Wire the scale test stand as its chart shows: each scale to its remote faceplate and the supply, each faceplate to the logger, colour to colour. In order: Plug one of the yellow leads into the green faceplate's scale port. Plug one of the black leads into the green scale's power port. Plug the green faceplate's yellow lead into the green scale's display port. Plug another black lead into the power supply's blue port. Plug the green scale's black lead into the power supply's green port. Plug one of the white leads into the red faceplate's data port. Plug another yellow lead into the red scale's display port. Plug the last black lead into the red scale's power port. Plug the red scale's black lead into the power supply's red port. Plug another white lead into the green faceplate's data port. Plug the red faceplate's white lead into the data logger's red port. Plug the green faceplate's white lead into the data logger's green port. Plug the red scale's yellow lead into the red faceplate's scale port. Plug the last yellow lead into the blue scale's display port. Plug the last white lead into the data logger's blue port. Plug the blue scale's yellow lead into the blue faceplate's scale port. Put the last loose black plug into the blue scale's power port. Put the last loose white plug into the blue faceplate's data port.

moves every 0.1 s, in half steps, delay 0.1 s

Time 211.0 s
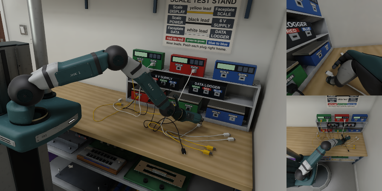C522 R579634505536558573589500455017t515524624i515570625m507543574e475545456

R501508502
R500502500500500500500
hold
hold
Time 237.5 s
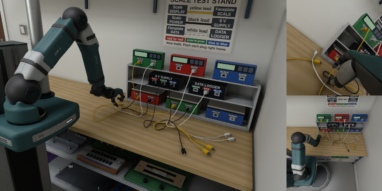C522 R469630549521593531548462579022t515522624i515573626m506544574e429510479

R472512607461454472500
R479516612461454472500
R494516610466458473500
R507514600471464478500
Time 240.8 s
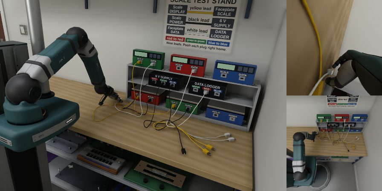C522 R467641583573560532459500591022t515521624i515573626m506544574e425531498

hold
Rt500505500i500494499
Rt500504500i500494499
R500500500t500504500i500495500
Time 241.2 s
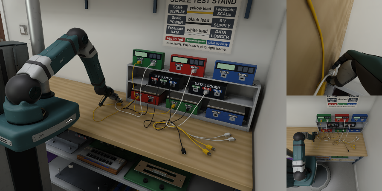C522 R467642583573560532459500591014t515526624i515566625m506544574e425531498

Rt500504500
Rt500501500i500499500
Rt501506499i501494498m500500499
Rt501507499i501493498m500500497
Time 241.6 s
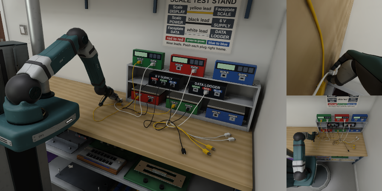C522 R467642583573560532459500591009t515529624i515563625m506544574e425531498

R500498500505506509500
R502496499509510516500m500500497
R502498499506508510500t501504499i501497499m500500497
Ri501496499m500500497
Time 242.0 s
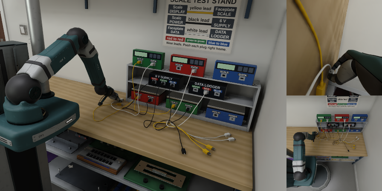C522 R467641583570564532464493593003t515533624i516559624m507544571e425531498

Ri500496499m500500497
Rm500500497
Rm500500497
Rt501504499m500500497
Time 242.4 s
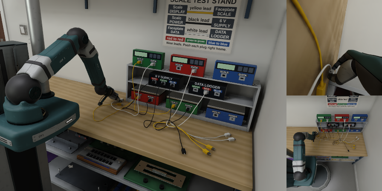C522 R467642583570564531464493593003t515534624i516558624m507544567e425531498

Rm500501498
hold
hold
hold
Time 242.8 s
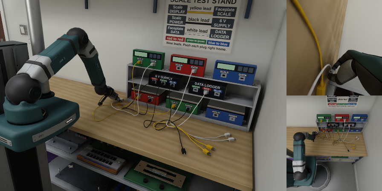C522 R467642583570564531464493593003t515534624i516558624m507545565e425531498

hold
hold
hold
hold
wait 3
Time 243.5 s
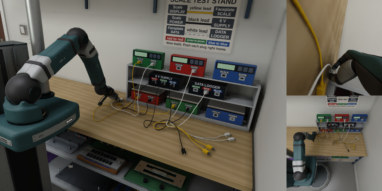C522 R467642583570564531464493593002t515534623i516558624m507545565e425531498

hold
hold
hold
hold
hold
